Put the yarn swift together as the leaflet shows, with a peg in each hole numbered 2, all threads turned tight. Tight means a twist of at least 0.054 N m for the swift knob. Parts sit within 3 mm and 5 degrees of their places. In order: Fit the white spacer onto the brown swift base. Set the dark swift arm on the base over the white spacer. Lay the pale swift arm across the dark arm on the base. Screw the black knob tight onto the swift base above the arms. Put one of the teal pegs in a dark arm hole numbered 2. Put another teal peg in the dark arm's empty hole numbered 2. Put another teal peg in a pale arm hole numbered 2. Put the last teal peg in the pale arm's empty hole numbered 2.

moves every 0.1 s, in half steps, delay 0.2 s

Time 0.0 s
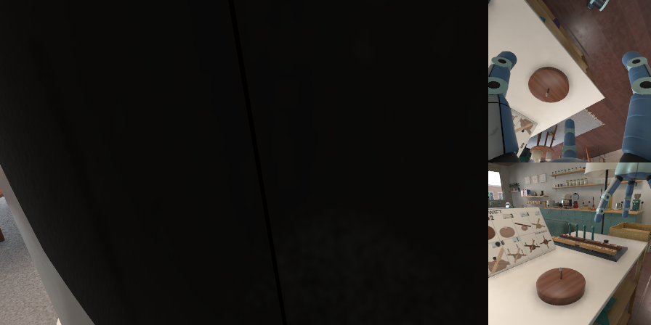C527 R483565366500600500417500444142t500418647i571541647m429541647e528454311

hold
B500498498
B501494494
B502489488
B503483482
B504478476
B504473471
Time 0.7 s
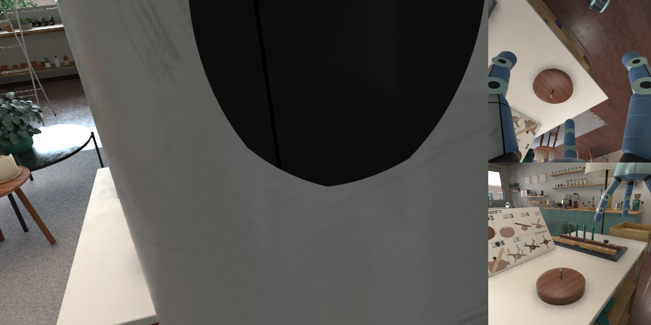C527 R488565371500600500415500447142t500418647i571541647m429541647e532454315

B504470467
B505468465
B505465463
B505464462
B505464462
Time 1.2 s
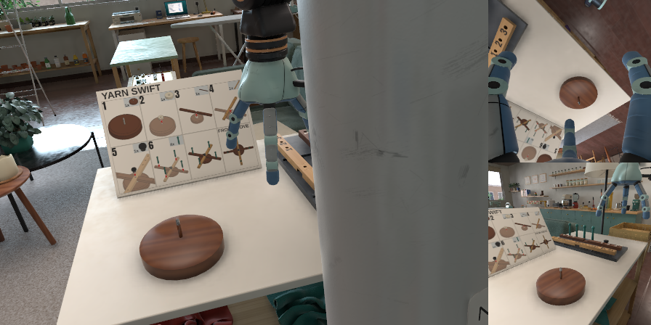C527 R513565390500600500409500459142t500418647i571541647m429541647e546454326

B505465462
B504468464
B504471468
B504474472
B504478476
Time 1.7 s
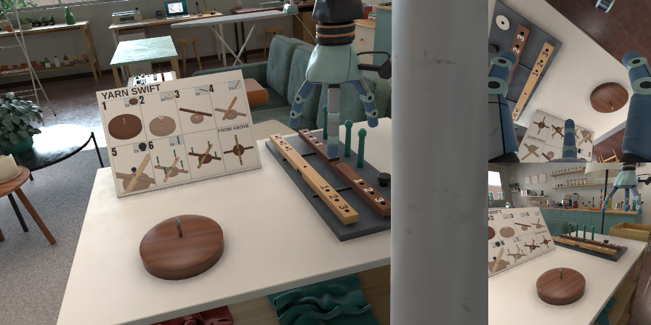C527 R538565403500600500404500471142t500418647i571541647m429541647e564454337

B503484482
B502489488
B501494494
hold
hold
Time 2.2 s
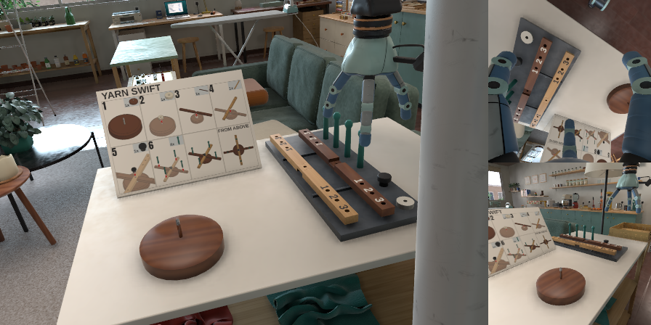C527 R550565408500600500403500477142t500418647i571541647m429541647e573454341

R501502502t500501500i499500500m501500500
R517510510t500512500i490494500m510494500
R537520521
R552532530t500510499i491495499m509495499
R558542534500498500500t500507499i491495499m509495499
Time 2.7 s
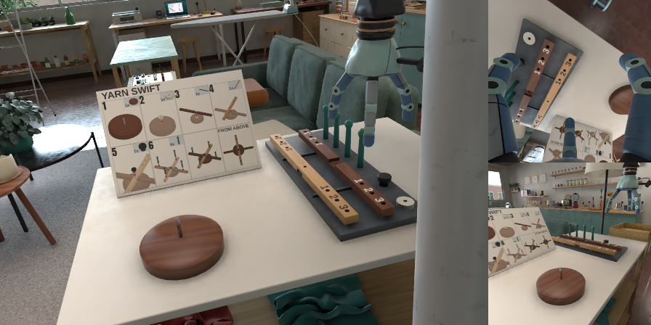C527 R554568410500600500403500477128t500428647i562536647m438536647e573454343

R560552533t500506500i490494500m510494500
R560562535t500505500i490494500m510494500
R557568532t500506500i489494500m511494500
R554574529501498497500t500507500i490494500m510494500
R545580524t500508500i490494500m510494500
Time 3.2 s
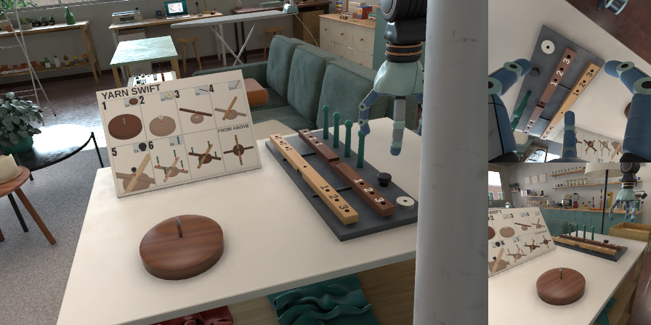C527 R572585421499600499403499476096t500439646i546527647m454527647e574460359

R537582521502498499500t500509500i490494500m510494500
R529580516t500509500i490494500m510494500
R520572511t500509500i490495500m510495500
R514558507t500511500i496498500m504498500
R509542505t500512500i496498500m504498500
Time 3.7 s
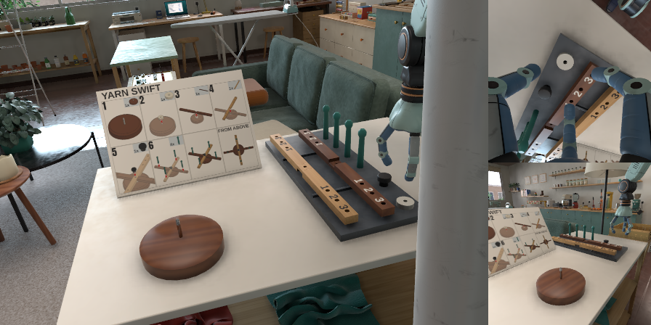C527 R580604425499600500403499474067t500452647i533519647m467519647e577471377

R504524500t500508500i499499500m501499500
R500506500t500506499i488493497m512493497
R500500500500498500500t500504500i499499500m501499500
Rt500509498i491495497m509495497
R500500500t500501500i505503501m495503501
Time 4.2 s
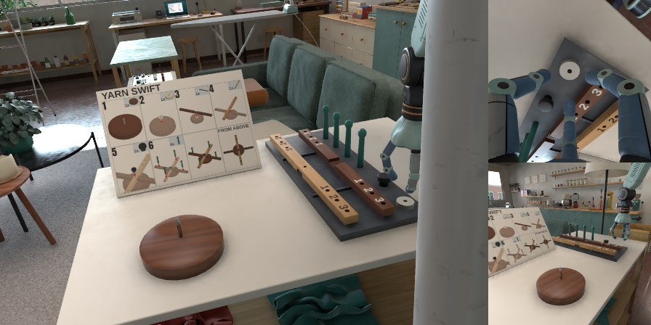C527 R581610426500600500404500473046t500465646i525515646m474515646e577474381

R500502500t500499501
R499518498
R499536498
R499546498
R500548500
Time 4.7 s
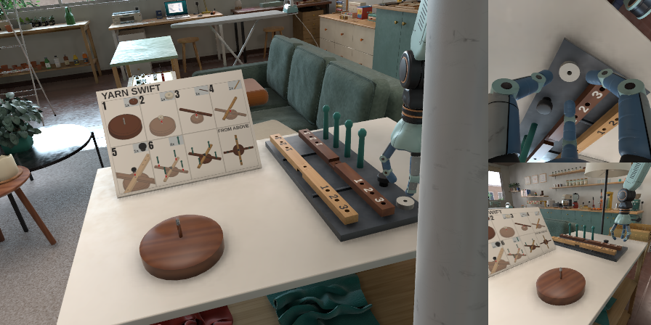C527 R581616426500600500404500473052t500466647i529517646m471517646e577476384

R500542500
R499530498502502499500
R499516498
hold
hold
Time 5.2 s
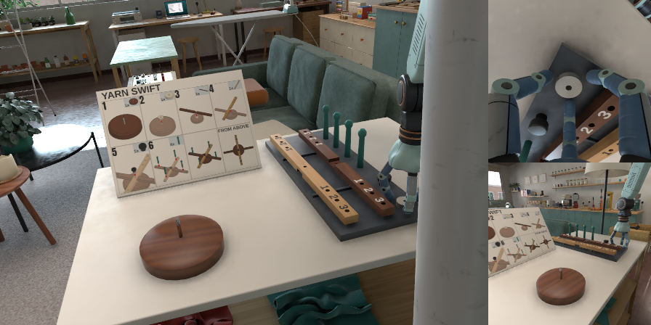C527 R581624426500600500403500474052t500466647i530517646m470517646e577483390

R502500499t500506500i496498500m504498500
hold
Rt500506500i496498500m504498500
Rt500506500i496498500m504498500
Rt500506500i496498500m504498500
Rt500506500i496498500m504498500
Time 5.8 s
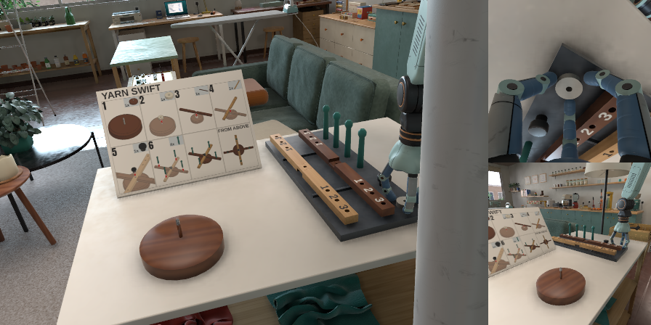C527 R581624426500600500403500474039t500475647i524514646m475514646e578483390

Rt500506500i496497500m504497500
Rt500502499i499499500m501499500
Rt500506497i493496497m507495497
Rt500511495i487492494m513492494
R500498500t500513494i484490492m517490492
R500488500
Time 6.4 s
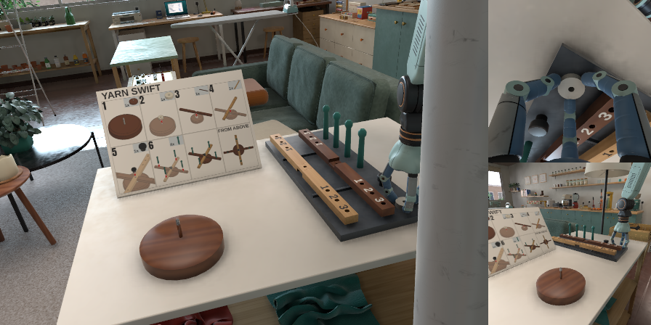C527 R581624426500600500403500474033t500478647i522513646m477513647e578483390

R500476500
R500468500
R500466500
R498476501
hold
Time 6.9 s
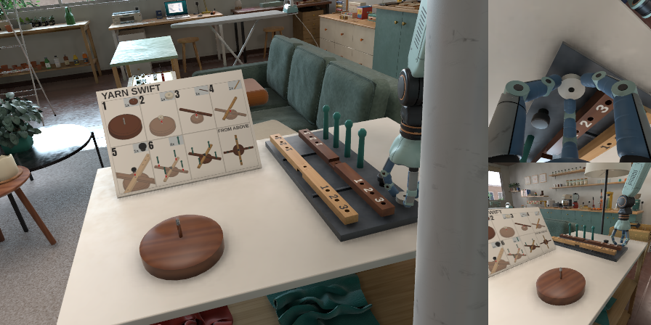C527 R581617426500600501403500474032t500479646i522513646m478513646e577478385

R501500502
hold
hold
hold
R486478497
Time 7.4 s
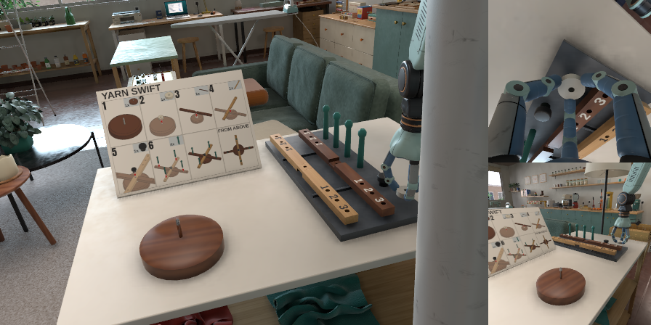C527 R581616426500600500403500474032t500479646i522513646m478513646e577478385

R470454495
R451444492
R433444491
R415456490
R404472489
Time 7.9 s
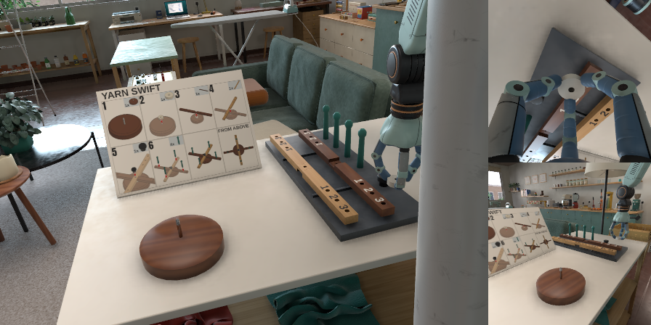C527 R569604424500600501403501474032t500479646i522513646m478513646e573470376

R397486487
R396496485i484492493
R396500485
R394500486
R394500486
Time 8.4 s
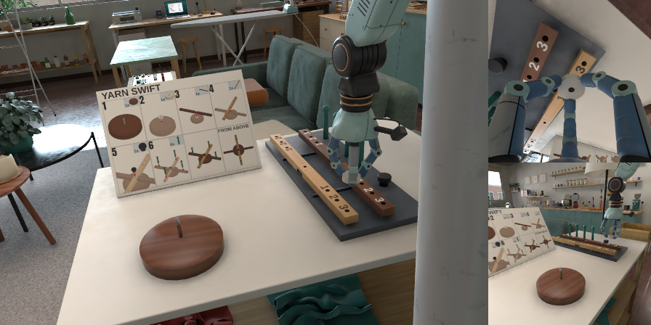C527 R543601421501600501403501474032t500479646i522513646m478513646e561469372

R394502486499500503500
R397502487
R399500486
R396500485
R394502486
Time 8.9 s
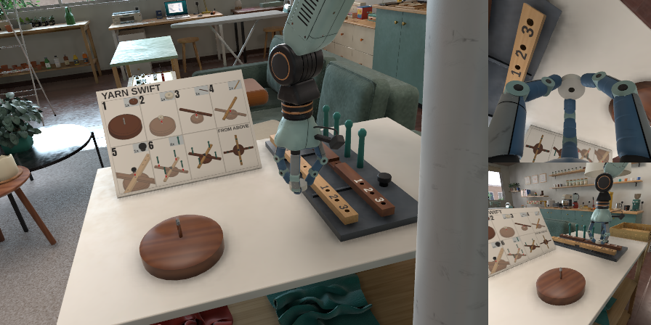C527 R511601417500600500403500474032t500479646i521513646m478513646e548473372

R394502486
R394500486
R396500485
R397502487
R397504487
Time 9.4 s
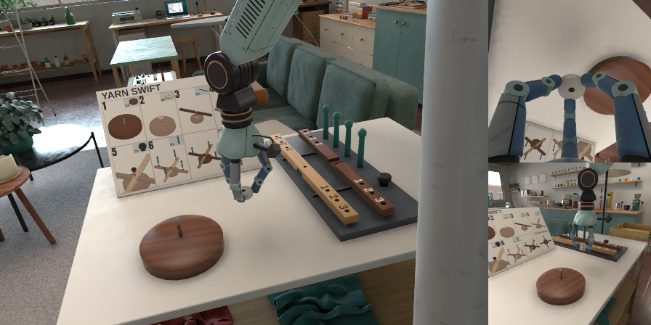C527 R482601413500600500403500474032t500479646i521513646m478513646e533481371

R399506486
R405508486
R415510488t500511495m517492492
R431512492
R449510493
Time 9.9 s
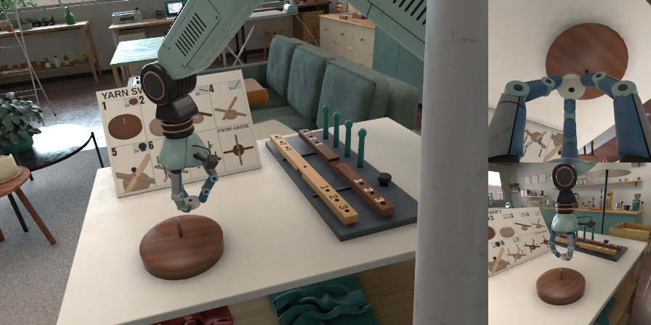C527 R458603410500600500403500474032t500479646i522513646m478513646e519493370

R474506496
hold
R500500500501500502500
hold
R500500500501500502500
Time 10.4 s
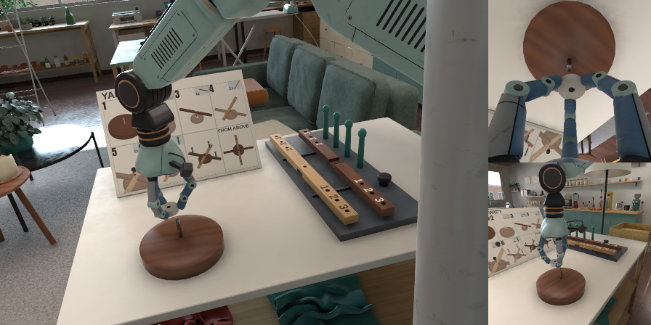C527 R452604409500600500403500474032t500479646i522513646m478514646e515498369

R504502498
R509504496
R509504496
R508504494
R508504494498500501500
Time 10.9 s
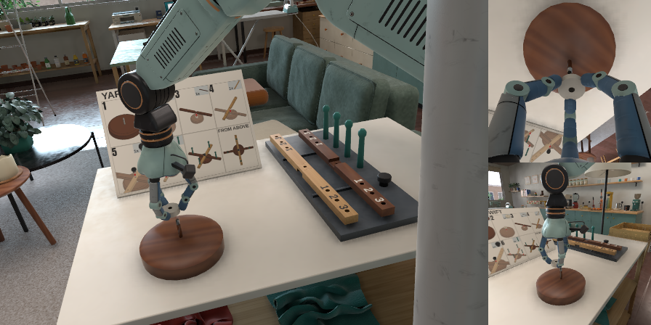C527 R453605408499600500403499474032t500479646i522513646m478514646e516496369

R507504495
R508504494
R508506494
R507506495
R504508498
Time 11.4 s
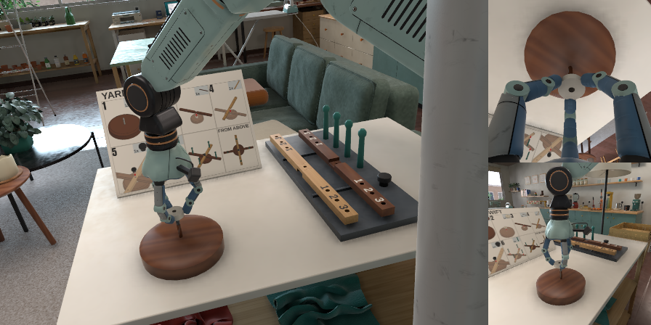C527 R455606407498600500403498474032t500479646i522513646m478514646e517495369

R502510499
R500512500
R500512500
R500510500
R500510500
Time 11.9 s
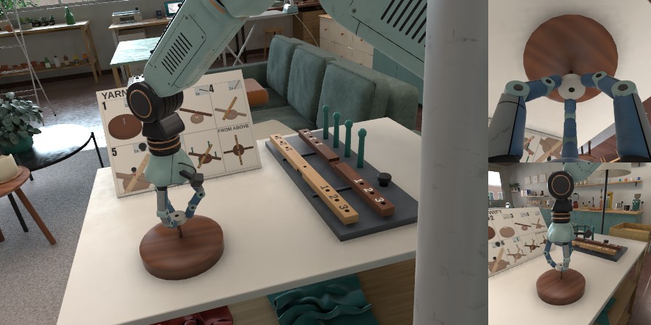C527 R456609406498600500403498474032t500479646i522513646m478514646e516496370

R500510500
R500510500
R500510500
R500512500
R500512500
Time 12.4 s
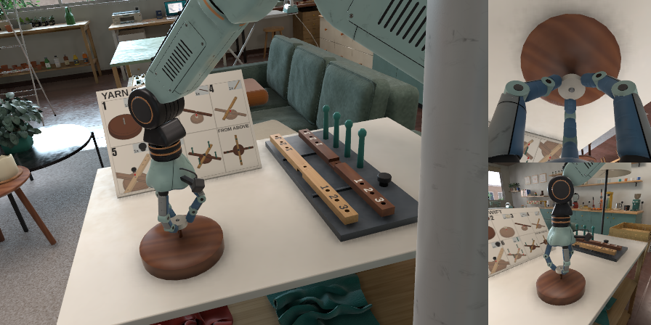C527 R456612406498600500403498474032t500479646i522513646m478514646e515498370

R500512500
R500510500
R500510500
R500510500
R500510500
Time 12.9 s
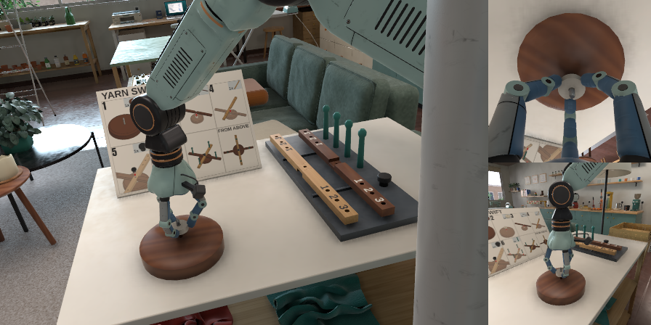C527 R455615406498600500403498474032t500479646i522513646m478514646e515499371

R500510500t500510496i483492492m517491492
R499512498
R499512498
R500510500
R500508500
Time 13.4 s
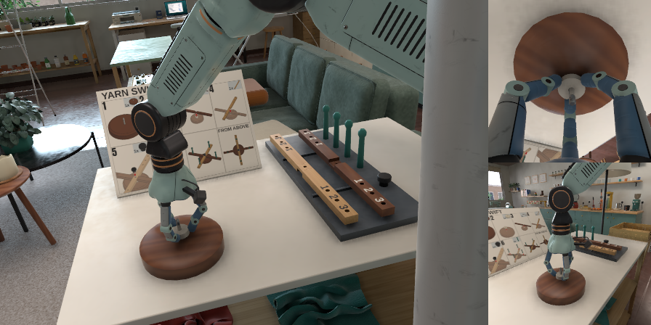C527 R455618406499600500403498474032t500479646i521513646m478513646e514501371

R500506500
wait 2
Rt500508497i487494495m513493494
Rt500503499i496498498m505498498
Rt500499500i501500500m499501500
Rt500497500i503501500m498501500
Rt500495500i504502500m496502500
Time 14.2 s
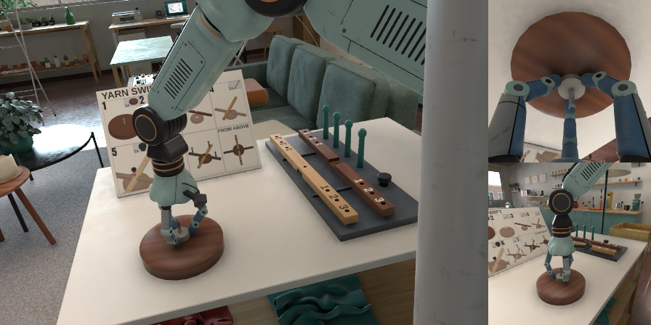C527 R455619406498600500403498474035t500478646i523514646m477514646e513502371

Rt500489500i506504500m494503500
Rt500489500i504502500m496502500
Rt500490500i501500500m498500500
R500496500t500489500i503501500m496501500
R500474500t500491500
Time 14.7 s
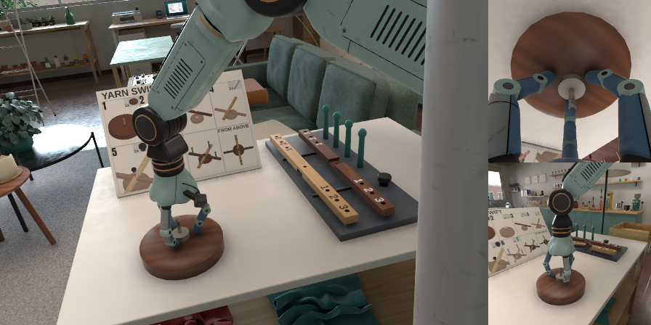C527 R455619406498600500403498474050t500466646i528517646m472517646e513502371

R503448503t500498500i503502500
R515432511t500503500m499501500
R532430524t500505500
R557452541
R577474559
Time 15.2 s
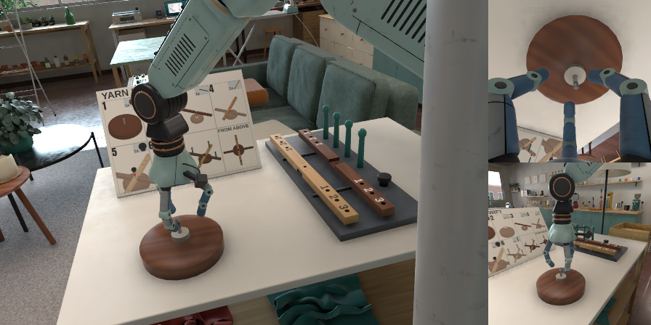C527 R461604410498600500403498474057t500463646i531518646m469518646e519493370

R583492563501500497500
R586498564500500496500
R587500563500500496500
R587500563
R585500562501500497500
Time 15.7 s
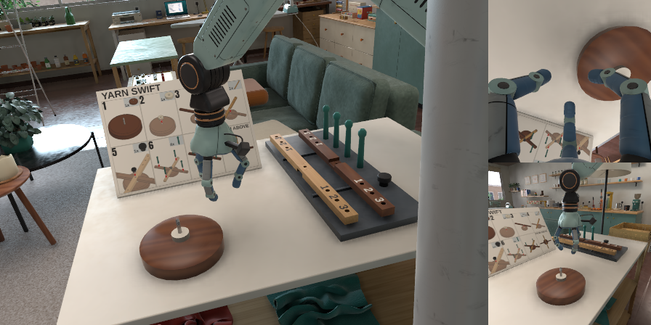C527 R482603425500600500403500474057t500464646i531518646m469518646e531488377

R586500564
R586500564500500496500
R585500562502500495500
R586502564
R585502562501500497500
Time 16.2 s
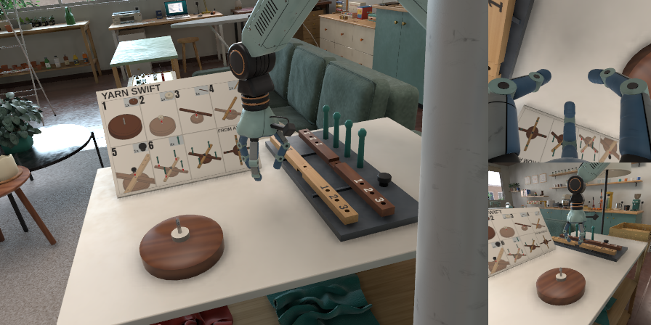C527 R508602444502600501403502474057t500464646i531518646m469518646e542488384

R587502563
R586504564503502497500
R585512562502500495500
R581520559
R575526555
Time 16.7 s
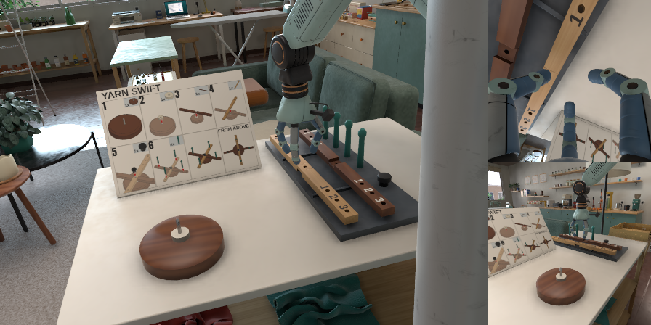C527 R532604461505600501404505474057t500464646i531518646m469518646e552492393

R569530549
R553530538
R538526527
R519514514
hold
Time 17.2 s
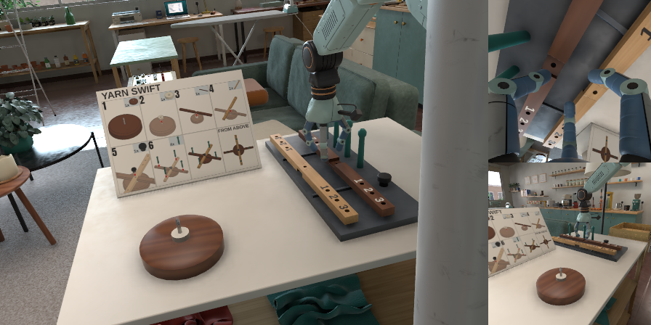C527 R546611472505600501404505474057t500464646i531518646m469518646e559501400

hold
R498500501
R501502502499502498500
R508514503497502497500
R516526506493500499500
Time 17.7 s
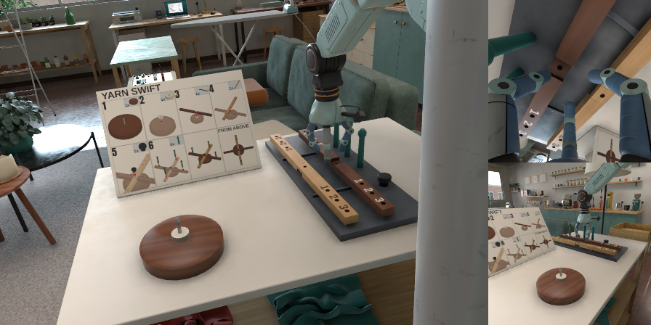C527 R547612472506600501403506475057t500464646i531518646m469518646e560502401

R516538506493500499500
R510540502495500498500
R504536500
R502528499
R500514500500500500500
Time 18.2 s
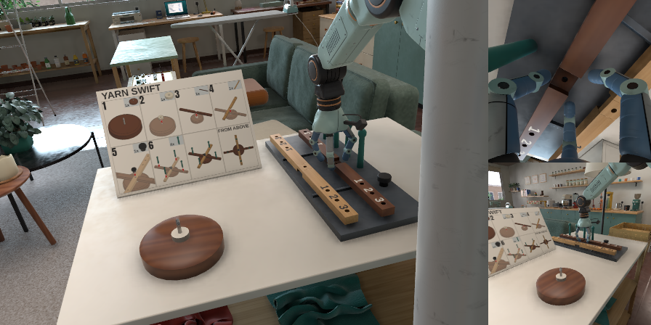C527 R550621473507600496404506474057t500464646i531518646m469518646e560511405

hold
hold
Rt500504500i496498500m504498500
hold
Rt500504500i496497500m504498500
Rt500504500i496497500m504498500
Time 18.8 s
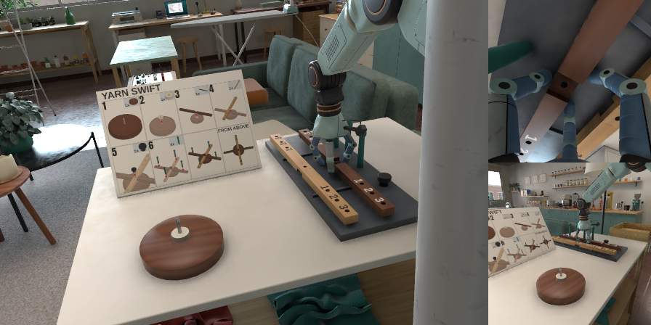C527 R550623473507600496404506474050t500467646i528517646m472516646e560512405

Rt500499500m504498500
Ri496498500m504498500
Ri496498500m504497500
Ri496498500m504497500
Ri496497500m504497500
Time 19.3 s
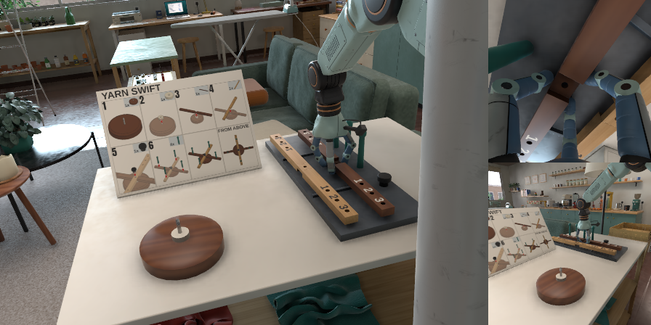C527 R550623473507600496404506474043t500466646i524514646m476514646e560512405

Ri496497500m504497500
Ri496497500m500499500
Ri496497500m499500500
Ri495497500
Ri499499499m501499499
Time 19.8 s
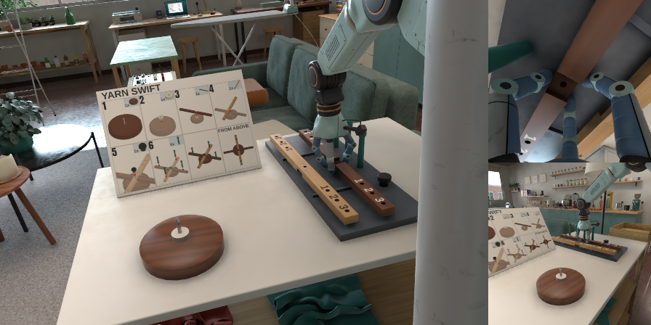C527 R550623473507600496404506474038t500465646i519512647m479512647e560512405

Rt500505499i494496497m507496497
Rt500509498i490493494m512493495
R501498502t500512497i487491493m513492494
R500488500i491492495m508493496
R497476499t500513496i494492497
R496466500t500514496i497492498m502493499
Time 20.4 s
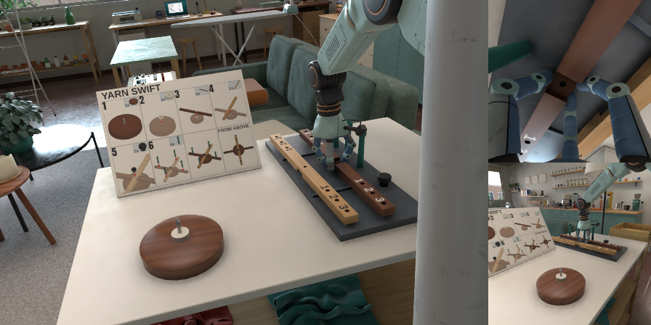C527 R550623473507600496404506474026t500466647i511510644m488510643e560512405

R496464500t500513496
R496474500t500512496i497491497m502492498
R497490499
Ri498490496
hold
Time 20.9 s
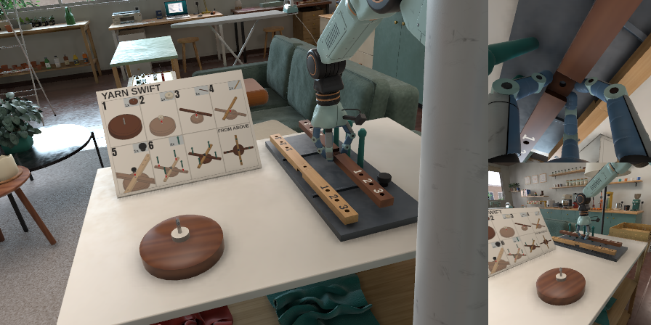C527 R549615473507600496404506474026t500466647i510510645m488509644e560508403

R500494500t500513496i499490497m501492498
R496472495
R490446491500498500500
R481422486500490500500i500490498m500492498
R473408481499484498500
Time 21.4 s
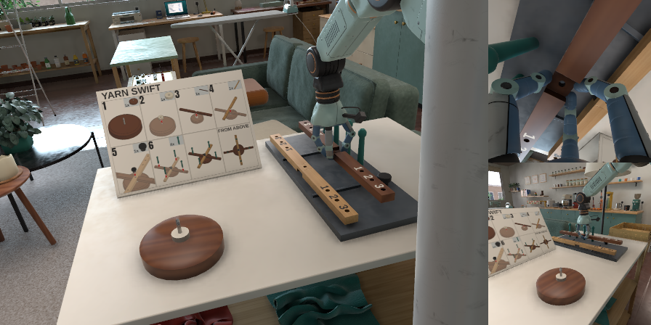C527 R548610472507600496404506474026t500466647i511509644m488508644e560503401

R466404475499476498500
R459410470498470501500m499492499
R446422460498466501500
R434440452498462501500
R424464443498462501500
